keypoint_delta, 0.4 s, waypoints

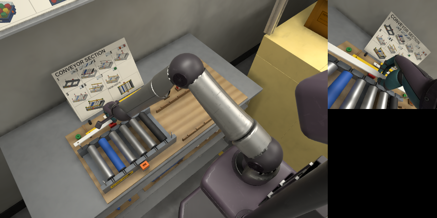R -253 969 592, -4 100 5, -62 -6 78, 13, tips 14 33 124, 24 61 125, 6 61 125, -10 43 56, -22 41 51. Base. Camera 1130, -1 83 56, 100 1 0

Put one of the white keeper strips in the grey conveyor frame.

R498503500493500510508501491t502521492i498488496m500490496r500500500l500500500 B500500500
